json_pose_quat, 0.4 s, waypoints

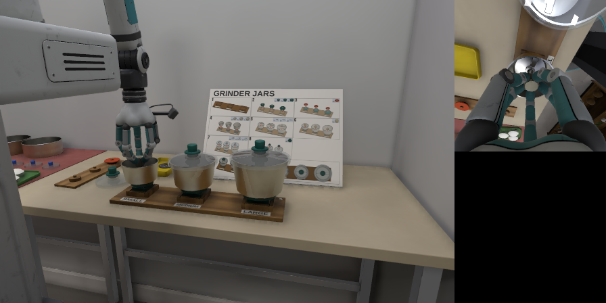R 449 48 118, -1 0 -100, -77 64 1, 22, tips 0 -16 147, 18 -5 146, 12 17 146, -12 17 147, -17 -5 146. Base. Camera -237 -368 346, 93 23 -27, 24 -97 -1
{"arm": {"position": [0.449, 0.048, 0.118], "rotation": [0.003, 0.426, -0.905, -0.004], "gripper": 0.022, "thumb": [0.000, -0.016, 0.147], "index": [0.018, -0.005, 0.146], "middle": [0.012, 0.017, 0.146], "ring": [-0.012, 0.017, 0.147], "little": [-0.017, -0.005, 0.146]}, "base": [0.000, 0.000, 0.000]}

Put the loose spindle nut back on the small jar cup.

{"arm": {"position": [0.448, 0.048, 0.115], "rotation": [0.002, 0.426, -0.905, -0.003], "gripper": 0.008, "thumb": [0.000, 0.000, 0.138], "index": [-0.004, 0.000, 0.133], "middle": [-0.003, -0.003, 0.132], "ring": [0.004, -0.002, 0.133], "little": [0.003, 0.001, 0.133]}}
